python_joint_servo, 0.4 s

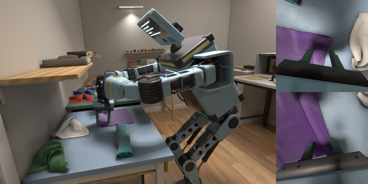R joints 110 23 -78 77 -102 78 -38, 626 -80 781, 13 22 -97, 99 0 13, 51. L joints 116 19 -88 76 80 -78 -33, 620 69 782, 13 -11 -99, 99 0 13, 52. Torso joints 309. Base. Camera 566 949 1162, -17 -95 -25, -98 19 -5
right.servo_j([1.913, 0.394, -1.370, 1.346, -1.781, 1.370, -0.661])
right.gripper.move(0.051)
left.servo_j([2.023, 0.335, -1.537, 1.335, 1.397, -1.370, -0.569])
left.gripper.move(0.052)
torso.move(0.309)
base.move(0.000, 0.000, 0.000)

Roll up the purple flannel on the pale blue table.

right.servo_j([1.914, 0.381, -1.368, 1.312, -1.772, 1.373, -0.681])
right.gripper.move(0.054)
left.servo_j([2.021, 0.323, -1.535, 1.304, 1.405, -1.374, -0.589])
